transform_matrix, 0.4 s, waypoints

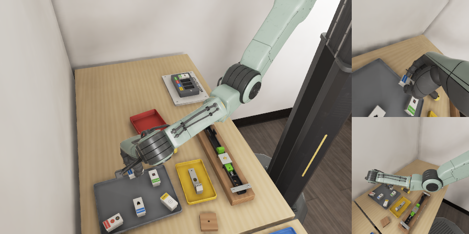R 580 395 69, 2 -3 -100, 60 -80 4, 21, tips 20 36 148, 30 77 150, 8 76 149, -14 49 71. Base. Camera 401 898 776, 7 -73 -68, -99 -10 1
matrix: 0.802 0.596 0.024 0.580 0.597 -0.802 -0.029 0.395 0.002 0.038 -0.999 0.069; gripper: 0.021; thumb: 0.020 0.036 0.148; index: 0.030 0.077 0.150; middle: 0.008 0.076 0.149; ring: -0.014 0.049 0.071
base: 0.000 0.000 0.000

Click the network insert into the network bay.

matrix: 0.800 0.599 0.023 0.566 0.600 -0.799 -0.031 0.333 0.000 0.039 -0.999 0.089; gripper: 0.007; thumb: 0.022 0.059 0.141; index: 0.029 0.066 0.146; middle: 0.008 0.065 0.145; ring: -0.014 0.051 0.067
base: 0.001 0.000 0.000
